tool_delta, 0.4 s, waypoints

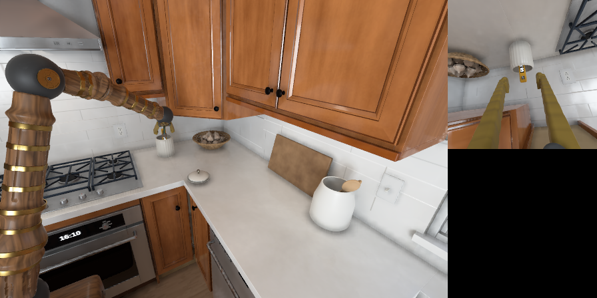R -408 469 1322, -28 54 79, -94 0 -33, 85. Camera 723, 0 42 91, 100 1 0

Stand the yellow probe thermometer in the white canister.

done
